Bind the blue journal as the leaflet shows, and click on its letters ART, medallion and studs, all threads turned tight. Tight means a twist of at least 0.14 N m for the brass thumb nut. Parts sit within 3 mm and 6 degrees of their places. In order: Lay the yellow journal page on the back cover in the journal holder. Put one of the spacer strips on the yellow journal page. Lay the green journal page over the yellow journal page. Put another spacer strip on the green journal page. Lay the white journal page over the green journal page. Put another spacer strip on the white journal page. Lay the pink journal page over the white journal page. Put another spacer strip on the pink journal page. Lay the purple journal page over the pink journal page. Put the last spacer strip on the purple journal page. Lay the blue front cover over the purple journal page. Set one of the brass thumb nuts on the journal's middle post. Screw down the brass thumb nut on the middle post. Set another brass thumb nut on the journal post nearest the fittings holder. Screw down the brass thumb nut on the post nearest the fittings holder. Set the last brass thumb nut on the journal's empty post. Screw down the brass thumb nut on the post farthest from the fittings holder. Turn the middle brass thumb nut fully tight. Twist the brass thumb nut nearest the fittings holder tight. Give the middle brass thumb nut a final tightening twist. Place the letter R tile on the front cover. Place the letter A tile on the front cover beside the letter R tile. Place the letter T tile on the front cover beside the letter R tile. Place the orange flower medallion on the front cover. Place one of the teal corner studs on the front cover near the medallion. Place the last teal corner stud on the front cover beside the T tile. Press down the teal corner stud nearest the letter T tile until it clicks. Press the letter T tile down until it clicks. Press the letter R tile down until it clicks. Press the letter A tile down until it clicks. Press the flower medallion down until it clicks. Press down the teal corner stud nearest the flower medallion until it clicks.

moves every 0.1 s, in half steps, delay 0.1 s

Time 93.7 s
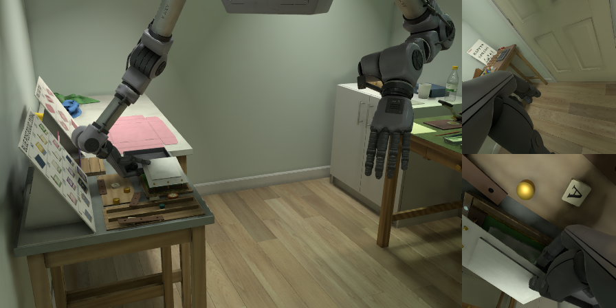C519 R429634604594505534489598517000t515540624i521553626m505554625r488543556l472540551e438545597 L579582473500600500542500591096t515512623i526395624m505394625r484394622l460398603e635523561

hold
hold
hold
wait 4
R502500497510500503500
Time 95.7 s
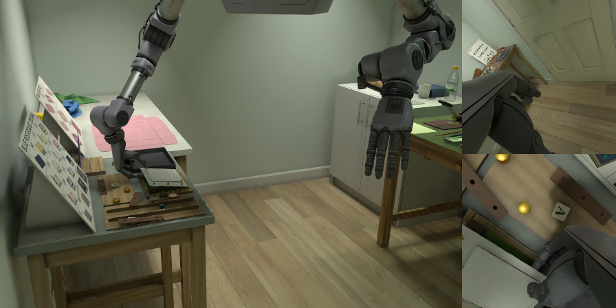C519 R425638603576557529445582482015t515532624i522562625m505562625r489540562l473538556e442526628 L579582473500600500542500591096t515512623i526395624m505394625r484394622l460398603e636523561

R475468487492498511500i500499500m500499500l500500502
R489464463487484511500r500500502
R511470437482468514500
R523476426480462515500
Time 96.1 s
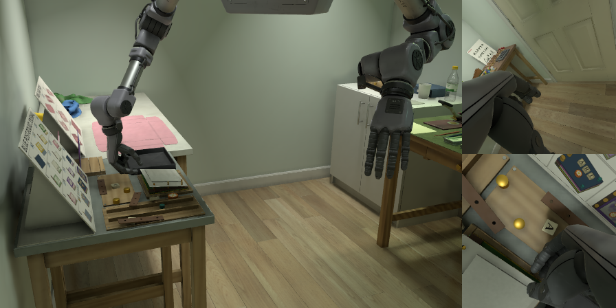C519 R422632597568568529440574469014t515532625i522561625m505561625r489540566l473538559e439519633 L578582473500600500542500591096t515512623i526395624m505394625r484394622l460398603e636523561

R522478427480462515500
R515482447485472511500
R509490470491484506500
R504496488
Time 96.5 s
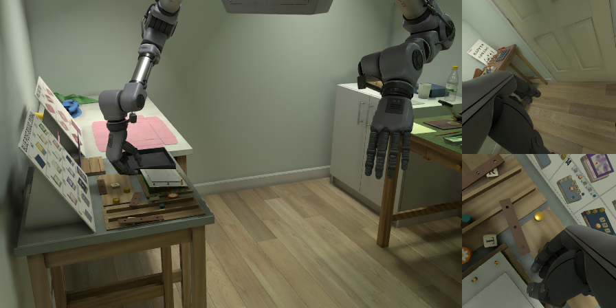C519 R425628584552578535443562446014t515532625i522561625m505561625r489540566l473538559e444520634 L579582473500600500542500591096t515512623i526395624m505394625r484394622l460398603e635523561

hold
hold
hold
hold
hold
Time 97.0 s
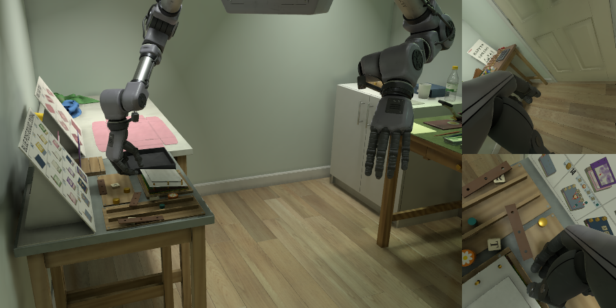C519 R425628583552578535444562445014t515532625i522561625m505561625r489540566l473538559e444520634 L579582473500600500542500591096t515512623i526395624m505394625r484394622l460398603e635523561

R499500502
hold
R499502502
hold
R500500500
hold
